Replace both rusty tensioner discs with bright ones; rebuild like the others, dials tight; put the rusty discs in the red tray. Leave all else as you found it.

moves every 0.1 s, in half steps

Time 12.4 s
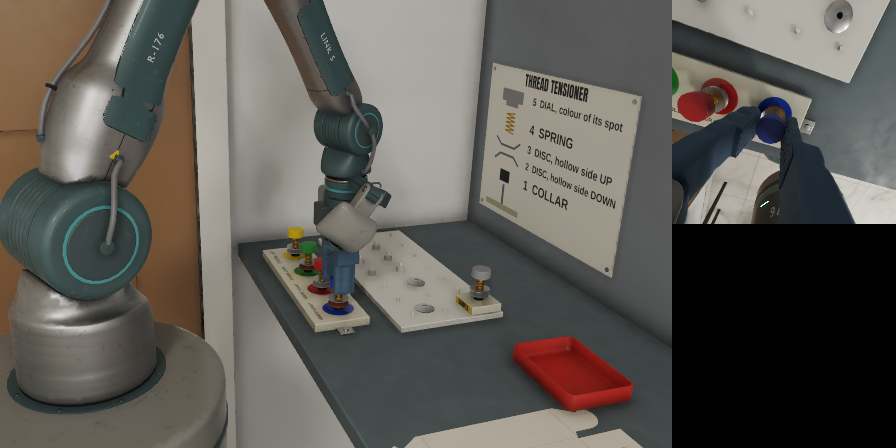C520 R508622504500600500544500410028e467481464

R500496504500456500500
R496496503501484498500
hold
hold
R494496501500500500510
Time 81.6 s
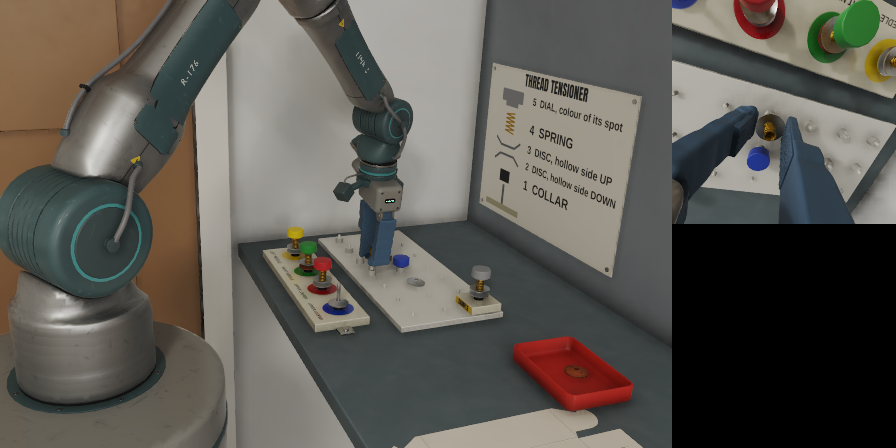C520 R521625548496599512465488593030e478497484

hold
R493492494
R492486485
R485478471
R481474455499500502500
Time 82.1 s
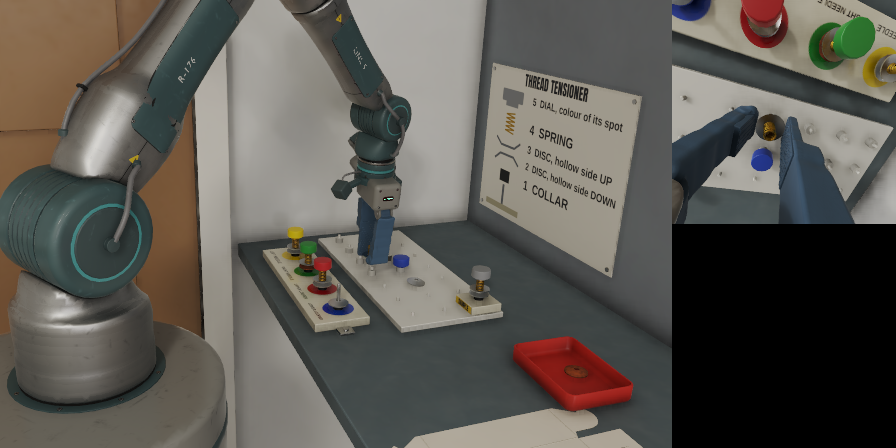C520 R519623545496599512465488593030e476494482

R476470444
R473470439
R472472436500500500500
R472476434
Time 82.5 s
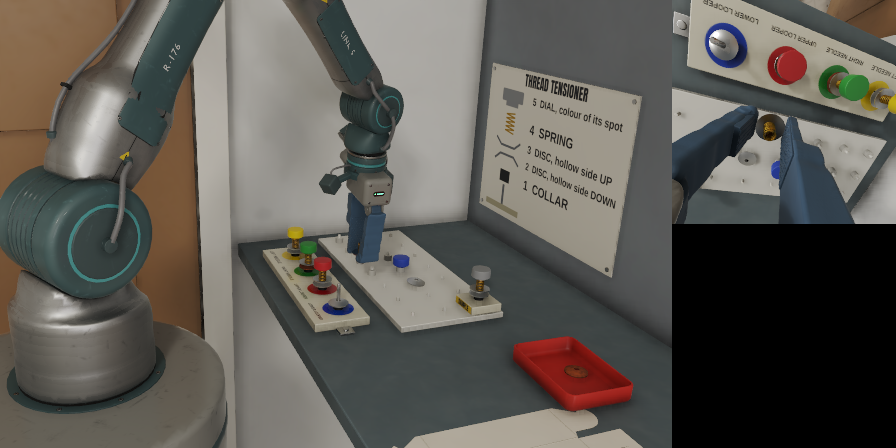C520 R514617532496599512465487593030e471486472

R470484434
R470492434
R472500435
R475508439
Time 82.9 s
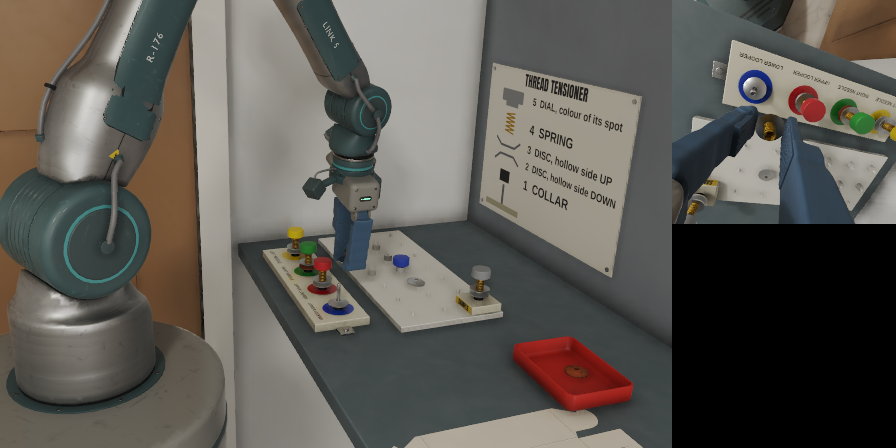C520 R509615518496599512465487593030e466481464

R479514455
R485518471500500500500
R492518485
R496512493
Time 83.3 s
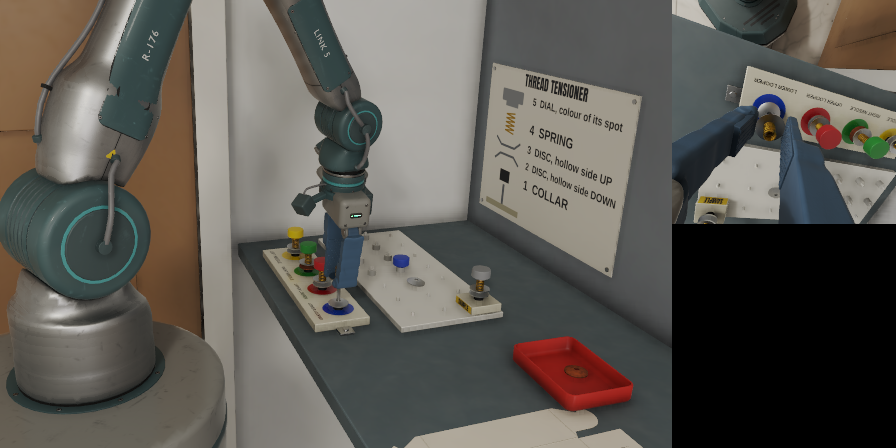C520 R505619511496599512465487593030e466480462

R498504499
hold
hold
hold
R500502500
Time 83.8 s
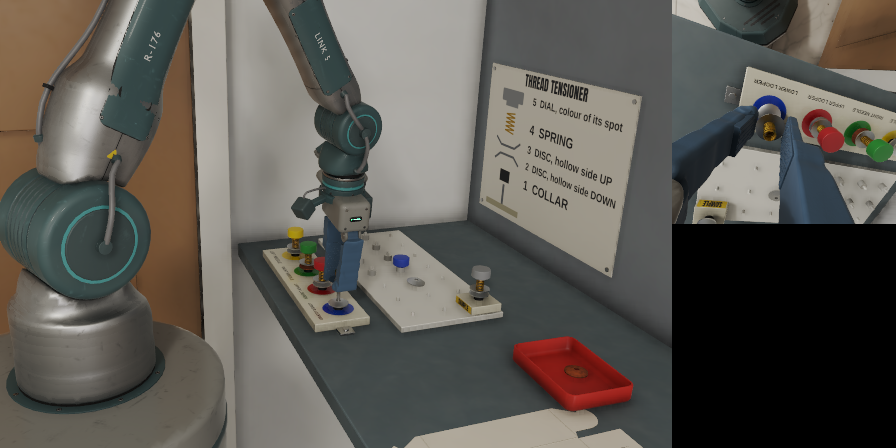C520 R505620511496599512465487593030e467480462

R500508500
hold
hold
hold
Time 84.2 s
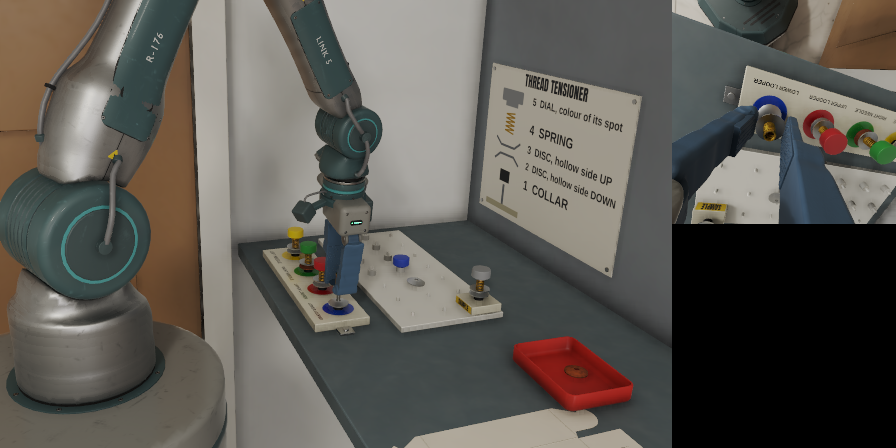C520 R506622511496599512465487593030e467481463

R499502498
R499506498
R499508498
R498506499
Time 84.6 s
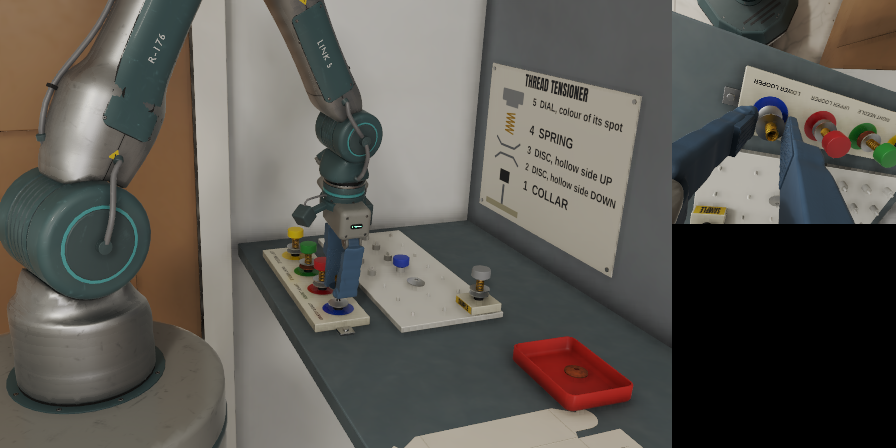C520 R506623511496599512465487593030e468481464

R498504499
hold
hold
R495500496
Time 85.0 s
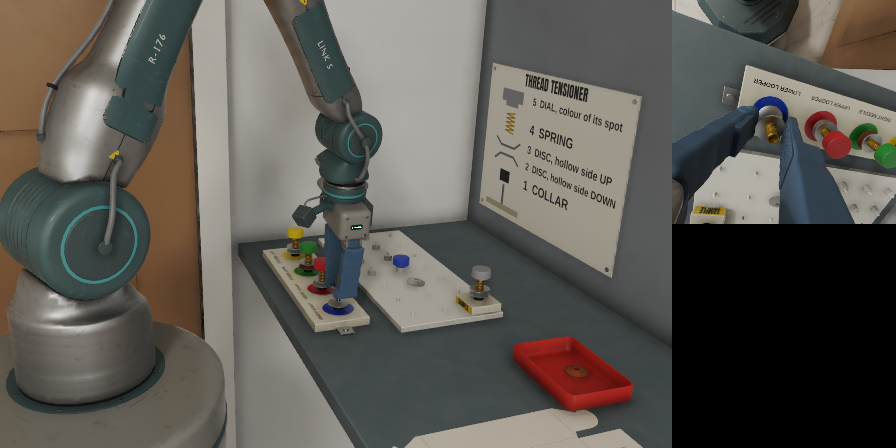C520 R506624511496599512465487593026e469482464

R493498496
hold
hold
hold
hold
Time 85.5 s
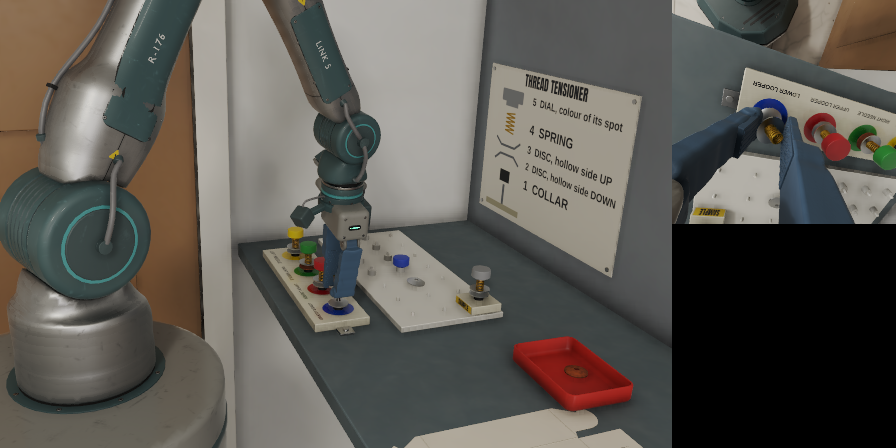C520 R505623511496599512465487593026e468481464

R498498499500500500503
hold
R498498499500500500506
hold
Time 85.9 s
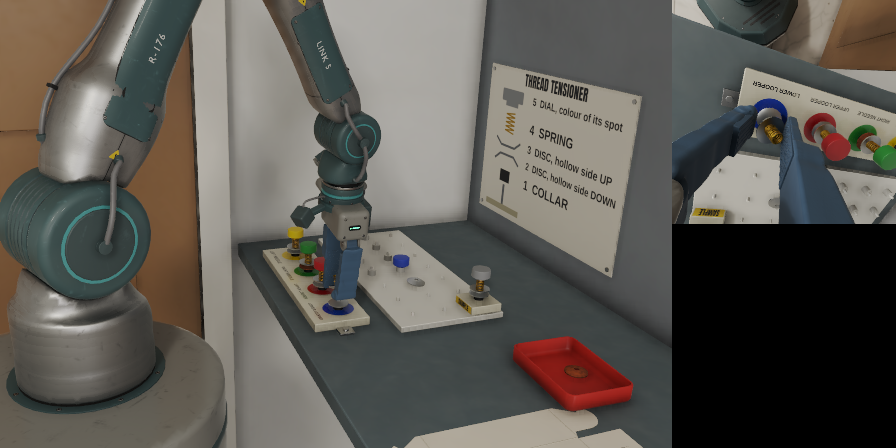C520 R505623511496599512465487593032e468481464

hold
hold
R498492499
R498488499
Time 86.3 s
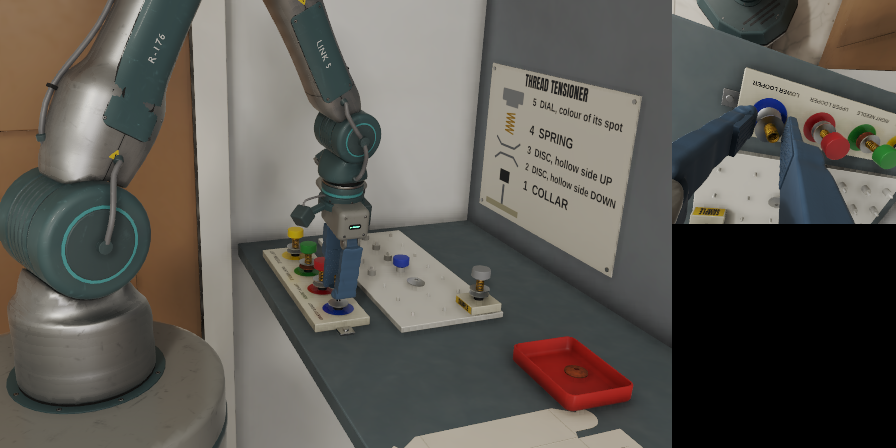C520 R505623511496599512465487593032e468481464

R498484499
R499482498
R499486496
R500492492
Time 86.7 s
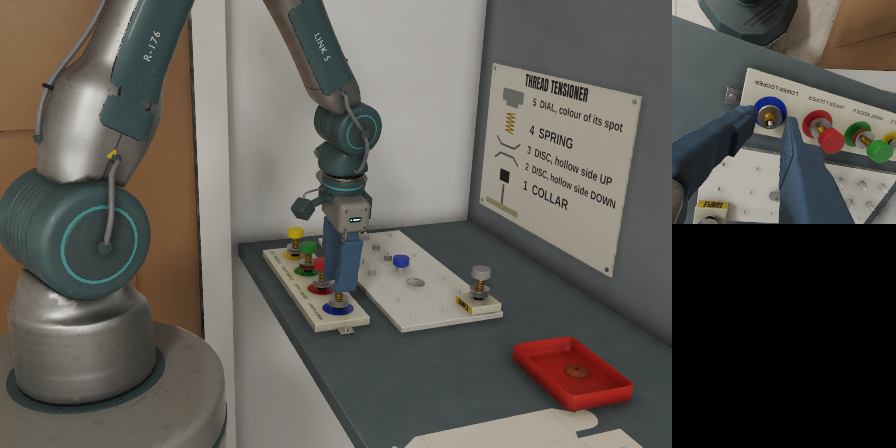C520 R505620511496599512465487593032e467480462

R500496492
R500496492
R500498494
hold
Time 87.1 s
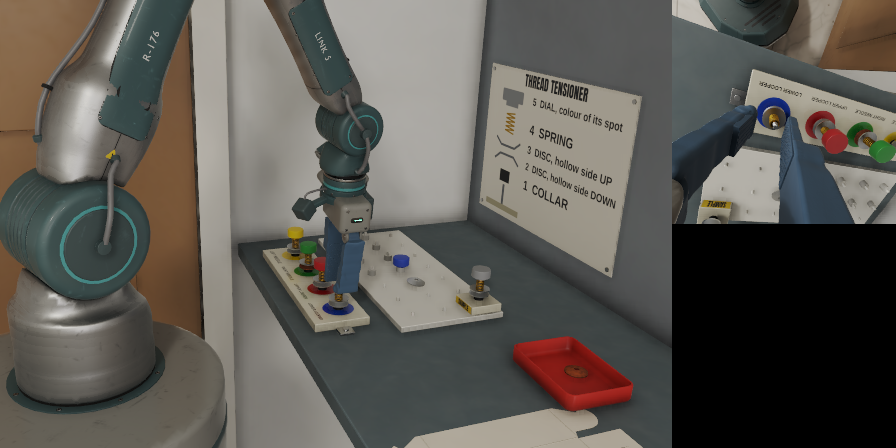C520 R506620509496599512465487593032e467480461

hold
hold
R498488499
R499480502
R505472512
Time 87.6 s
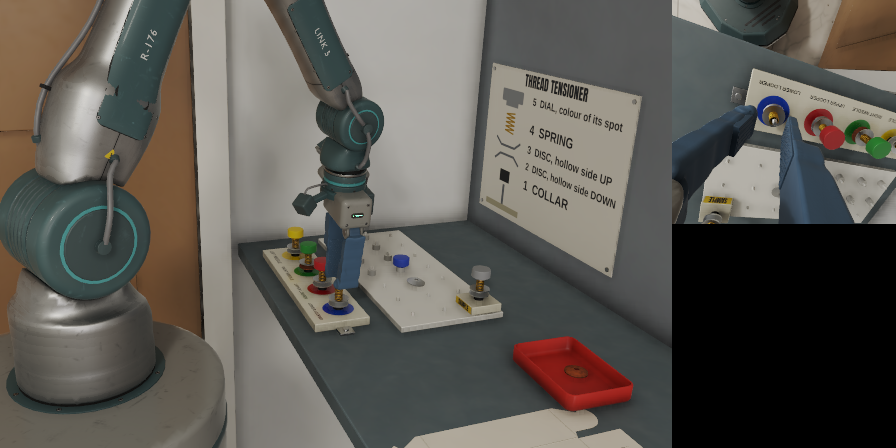C520 R506618510496599512465487593032e466479461

R514472524499500498508
R531482548495500497500
R542498567494500498500
R549508578494500498500
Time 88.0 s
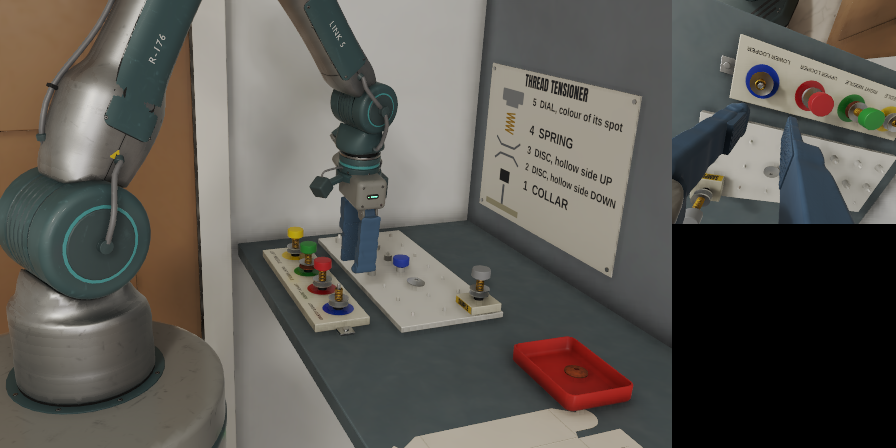C520 R513616521497600509465491593040e468482466

R550510579494500498500
R549508580495500496500
R549510578495500496500
R548510579495500496500
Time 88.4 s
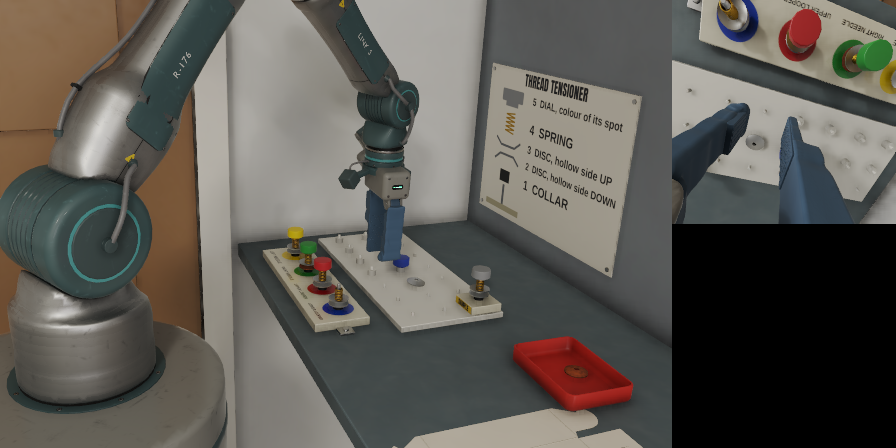C520 R525618539498600504465496594040e476492478

R548510577495500496500
R540512567495500496500
R531514551
R517514530
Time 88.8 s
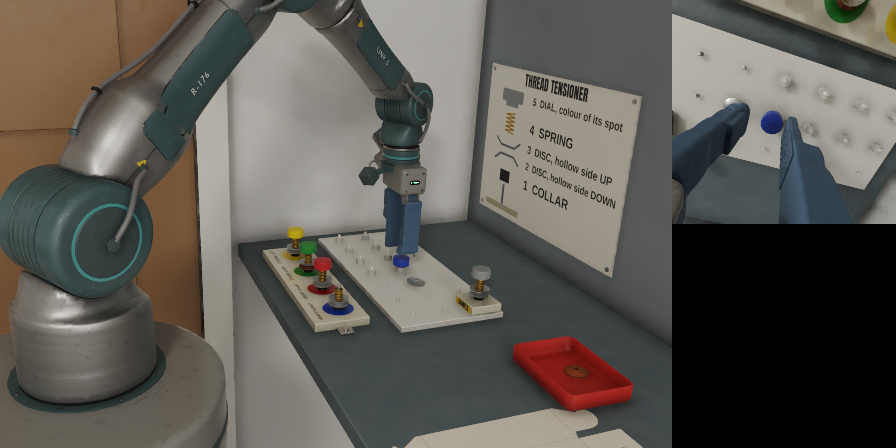C520 R533622552500600500465500594040e482503489

R507510511501500498500
hold
hold
hold
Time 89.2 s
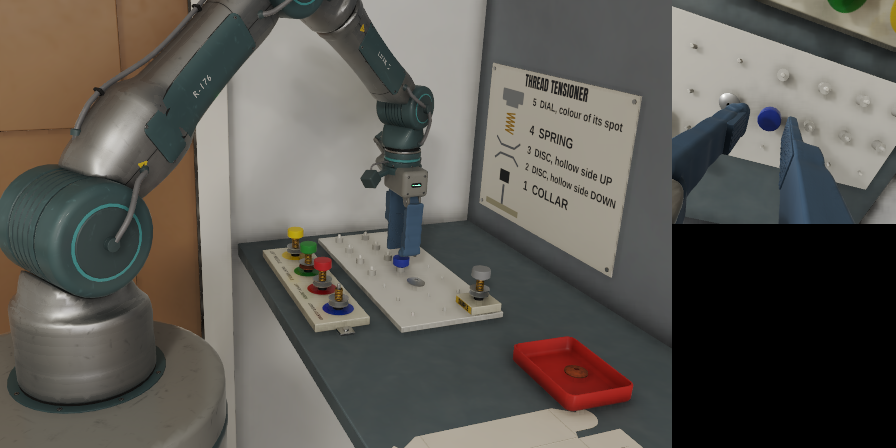C520 R533623553500600500465500594040e483505491

R498504499
R498510499
R498520499
R499526497
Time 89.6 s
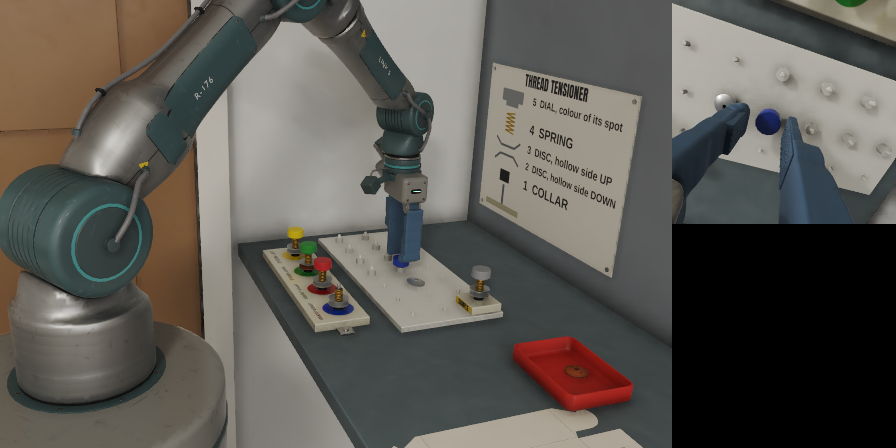C520 R533626553500600500465500594040e483506491

R499522497
R499514497
R500504496
R498500493
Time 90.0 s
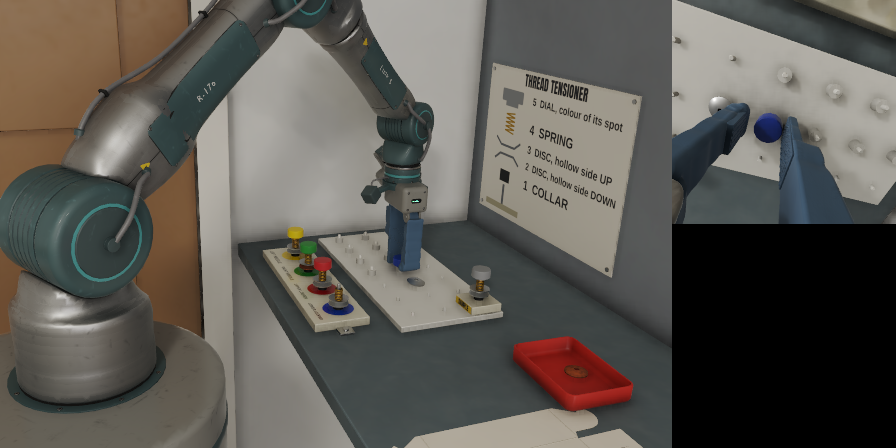C520 R534630552500600500465500594040e485508492

R500496494
R499496497
hold
R496498499500500500460
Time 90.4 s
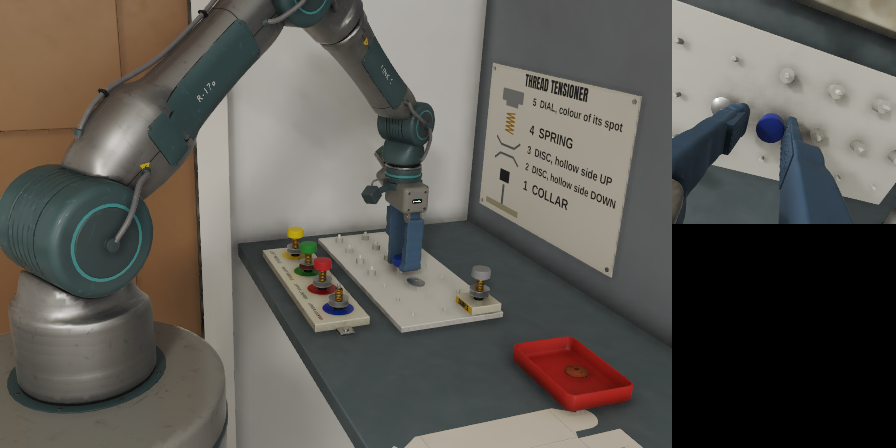C520 R534630552500600500465500594040e485508492

hold
hold
hold
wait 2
R498496499
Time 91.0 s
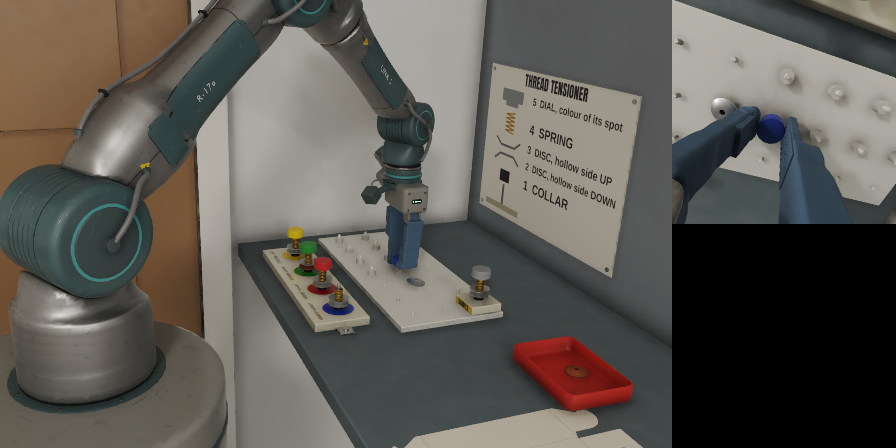C520 R534630552500600500465500594028e485508492

R498492499
R498488499
R498480499
R498474499
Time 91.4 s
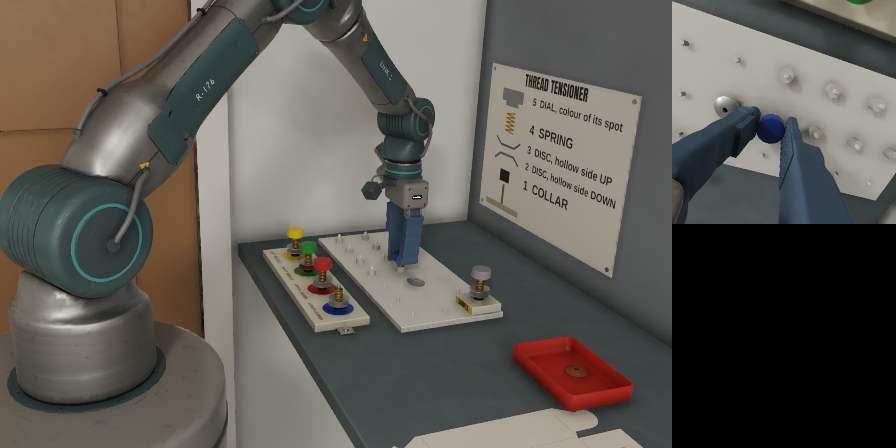C520 R534627552500600500465500594028e484507491

R498476499
R498484499
hold
hold
hold
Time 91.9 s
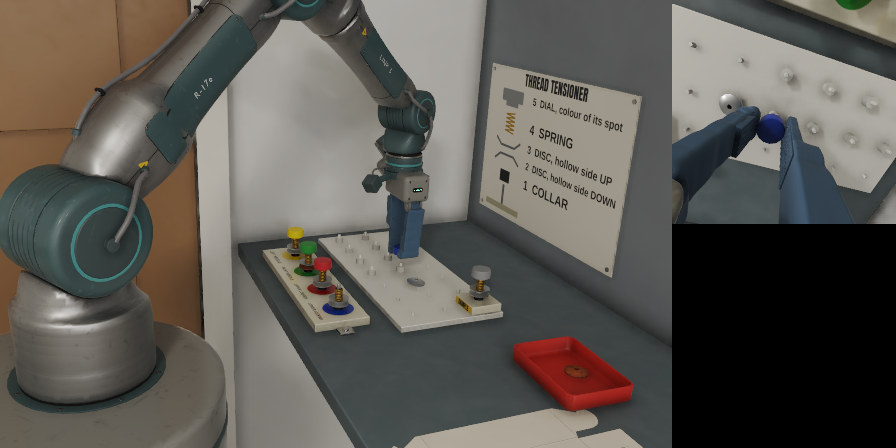C520 R534625552500600500465500594028e483506491

R492492488500494500500
R481488476500488500500
R466484455500476500500
R453482437500462500500
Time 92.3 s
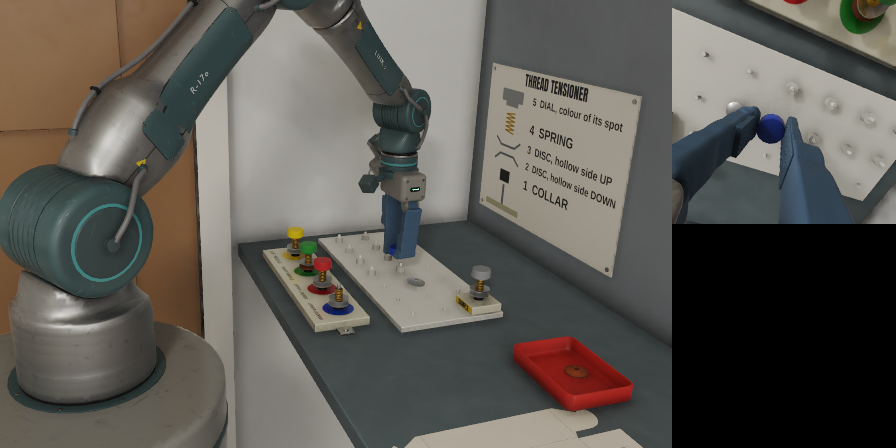C520 R530623547500600500456500590028e481501487

R443480421500454500500
R437482414500452500500
R437482413499450502500
R437482414499450502500
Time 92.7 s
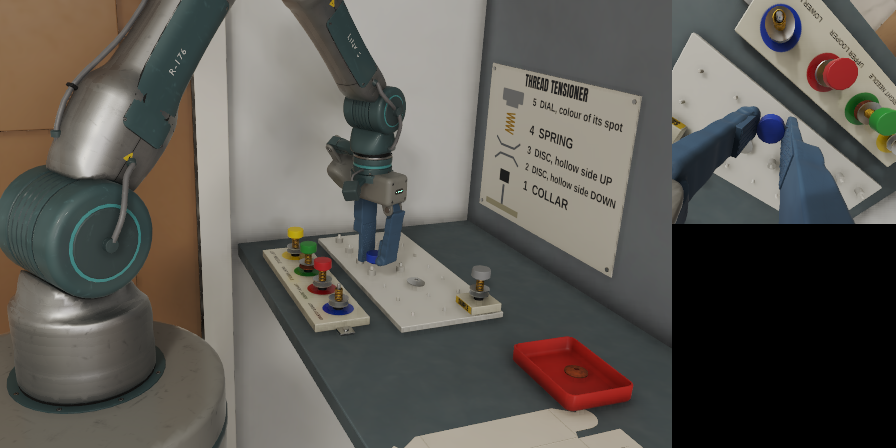C520 R518620530501600501427500569028e473489476

R440484414499452501500
R442486413498452501500
R450494427498460501500
R463504447499470503500
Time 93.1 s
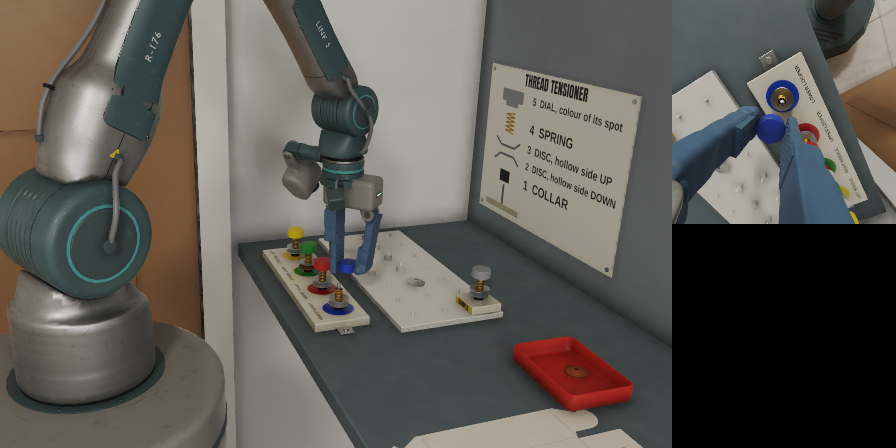C520 R506617512500600501408500540028e464480465

R479508472499482503500
R491508488
R496504495
hold
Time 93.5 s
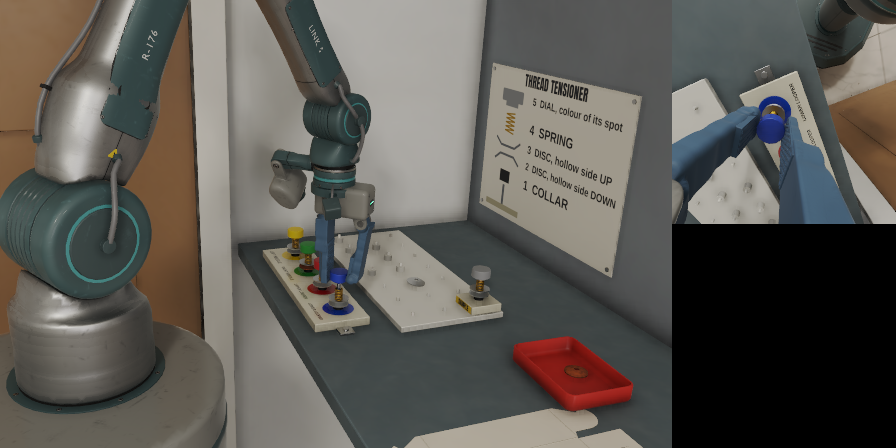C520 R504619508499600501405499533028e464480464

R499498498
hold
hold
hold
R498502501
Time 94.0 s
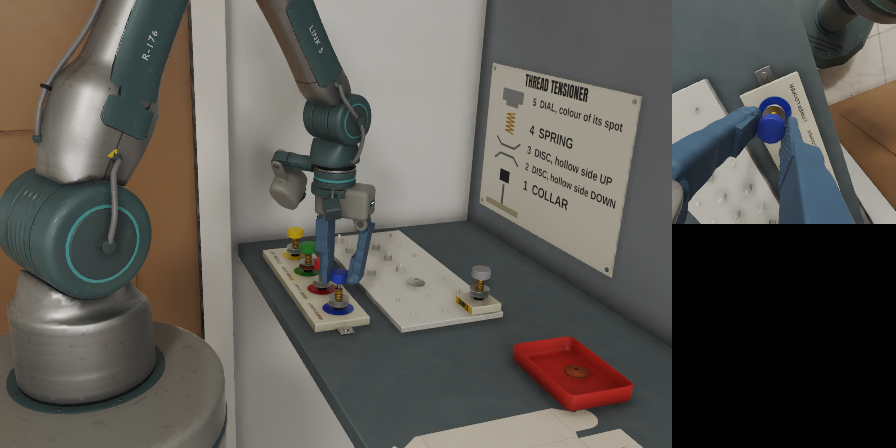C520 R504619508499600501406499533028e464480464

R498506501499500498500
R498506501
R497506499
hold
